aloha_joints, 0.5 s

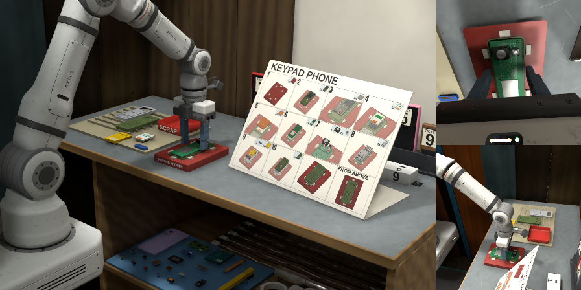R joints 4 22 107 0 51 -3, 554 -31 42, -1 0 -100, 0 -100 0, 58. Torso joints 345. Camera -701 -1145 665, 72 59 -35, 64 -77 1
[0.061, 0.385, 1.872, -0.001, 0.889, -0.058, 0.53, 0.345]

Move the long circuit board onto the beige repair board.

[0.063, 0.389, 1.877, -0.001, 0.879, -0.059, 0.38, 0.345]
